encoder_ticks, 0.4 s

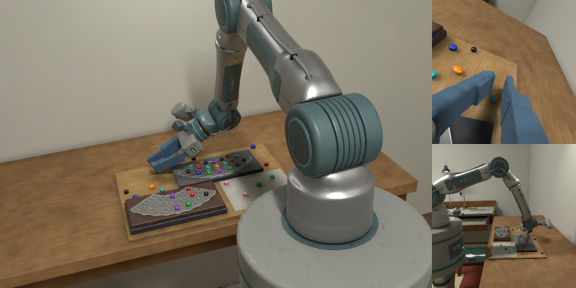R joints -20 65 92 86 59 16, 530 403 44, -14 86 -49, 95 25 16, 17. Torso joints 291. Base. Camera -724 154 755, 88 5 -47, 1 -100 -8
1825,2787,3093,3031,2718,2233,17,291,0,0,2048

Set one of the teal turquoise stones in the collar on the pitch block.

1828,2806,3083,3034,2718,2222,17,291,0,0,2048
